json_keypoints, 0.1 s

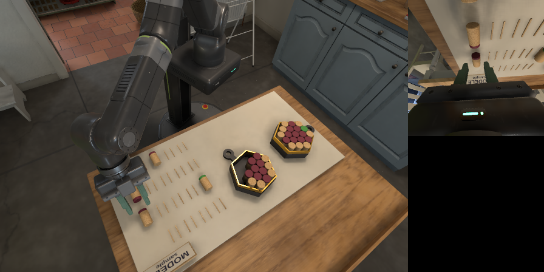R 351 -663 69, 43 -14 -89, 32 95 0, 36. Base. Camera 565 -695 632, -32 45 -83, 77 63 4
{"arm": {"points": [299.0, -645.7, 176.2, 341.6, -689.7, 69.2, 359.7, -636.3, 69.3]}, "base": [0.0, 0.0, 0.000]}

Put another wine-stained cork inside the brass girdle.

{"arm": {"points": [298.2, -644.9, 176.1, 341.2, -689.4, 69.5, 359.3, -636.1, 69.5]}}
